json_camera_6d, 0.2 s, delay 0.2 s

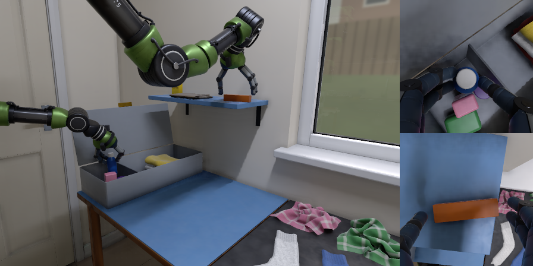R 137 -157 921, 20 87 45, 87 5 -49, 113, tips 0 -66 145, 12 65 146, -12 65 147. L -373 111 1047, -4 71 70, 100 -1 7, 29, tips 0 24 145, 12 -21 146, -12 -23 147. Base. Camera 467, 1 -98 -22
{"right": {"position": [0.137, -0.157, 0.921], "rotation": [0.451, -0.491, 0.745, 0.869, 0.052, -0.492], "gripper": 0.113, "thumb": [0.000, -0.066, 0.145], "index": [0.012, 0.065, 0.146], "middle": [-0.012, 0.065, 0.147]}, "left": {"position": [-0.373, 0.111, 1.047], "rotation": [-0.061, -0.703, 0.708, 0.997, -0.013, 0.073], "gripper": 0.029, "thumb": [0.000, 0.024, 0.145], "index": [0.012, -0.021, 0.146], "middle": [-0.012, -0.023, 0.147]}, "base": [0.000, 0.000, 0.000]}

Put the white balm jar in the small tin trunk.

{"right": {"position": [0.138, -0.146, 0.926], "rotation": [0.462, -0.446, 0.767, 0.870, 0.060, -0.489], "gripper": 0.113, "thumb": [0.000, -0.066, 0.146], "index": [0.012, 0.065, 0.147], "middle": [-0.012, 0.065, 0.147]}, "left": {"position": [-0.373, 0.155, 1.056], "rotation": [-0.061, -0.703, 0.709, 0.997, -0.015, 0.072], "gripper": 0.014, "thumb": [0.000, 0.009, 0.140], "index": [0.012, -0.009, 0.142], "middle": [-0.012, -0.010, 0.143]}, "base": [0.000, 0.000, 0.000]}
